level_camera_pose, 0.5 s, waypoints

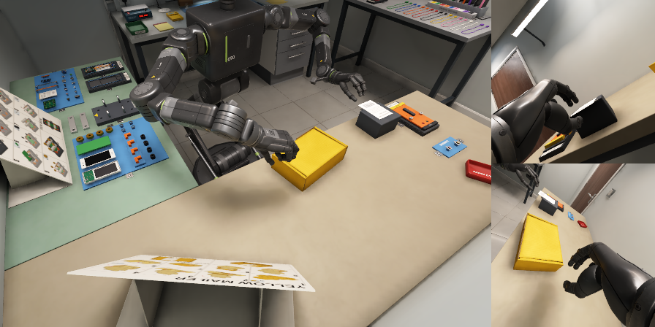R 96 554 543, 20 98 5, 95 -21 22, 32, tips 15 23 125, 23 70 126, 6 71 126, -10 40 66, -21 39 60. L 480 637 1002, 45 48 -76, -24 88 41, 29, tips 15 -25 124, 24 -68 126, 6 -69 126, -10 -40 66, -22 -39 60. Base. Camera 1524, 0 73 69, 100 1 0
R524639386520598505595479522032t500500500i500500500m500500500r500500500l500500500 L620659500545548424476588541029t500500500i500500500m500500500r500500500l500500500 B500500500

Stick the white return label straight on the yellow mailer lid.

L624661493545547424476588540028
